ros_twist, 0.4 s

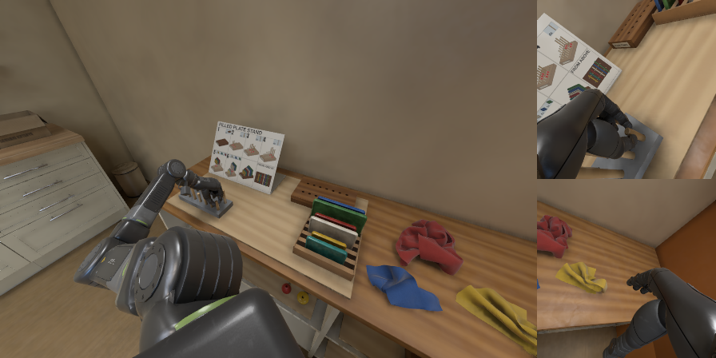R 501 -190 313, 0 0 -100, 100 0 0, 96, tips 15 -12 123, 21 106 124, 4 106 125, -13 107 122, -28 104 102. L 125 674 84, 6 0 -100, -100 0 -6, 1, tips 15 -35 125, 16 -58 125, 6 -44 74, -10 -40 66, -21 -39 59. Base. Head 60 36. Camera 43 77 612, 40 70 -59, 86 -51 -2

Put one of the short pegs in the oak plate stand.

right_twist: {linear: {x: 0.000, y: 0.000, z: 0.000}, angular: {x: 0.00, y: 0.00, z: 0.00}}
right_gripper: {position: 0.096}
right_thumb: {thumb_x: 0.000, thumb_y: 0.000, thumb_z: 0.000}
right_index: {index_x: 0.000, index_y: 0.000, index_z: 0.000}
right_middle: {middle_x: 0.000, middle_y: 0.000, middle_z: 0.000}
right_ring: {ring_x: 0.000, ring_y: 0.000, ring_z: 0.000}
right_little: {little_x: 0.000, little_y: 0.000, little_z: 0.000}
left_twist: {linear: {x: 0.000, y: -0.001, z: 0.019}, angular: {x: 0.00, y: 0.00, z: 0.00}}
left_gripper: {position: 0.000}
left_thumb: {thumb_x: 0.001, thumb_y: -0.020, thumb_z: -0.007}
left_index: {index_x: 0.003, index_y: 0.017, index_z: -0.006}
left_middle: {middle_x: 0.000, middle_y: -0.001, middle_z: -0.009}
left_ring: {ring_x: 0.000, ring_y: 0.000, ring_z: -0.009}
left_little: {little_x: 0.002, little_y: 0.000, little_z: -0.006}
cmd_vel: {linear: {x: 0.000, y: 0.000}, angular: {z: 0.000}}
head: {pan: 0.00, tilt: 0.00}
